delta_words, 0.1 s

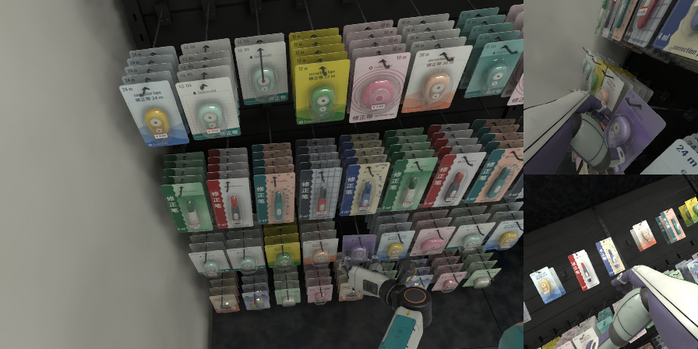R 467 285 385, -73 20 65, 57 -36 74, 93, tips 15 -10 122, 21 103 119, 4 105 123, -13 105 119, -28 101 98. L 167 1038 613, 4 44 90, 100 0 -4, 44, tips 15 -17 122, 23 -77 123, 6 -75 123, -8 -29 64, -18 -31 56. Camera 1595, -7 74 67, 100 10 0

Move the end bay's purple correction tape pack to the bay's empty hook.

R right 0 L down 1 near 3 tipaway 0 close 1t500500500i500500500m500499500r500500499l501500500
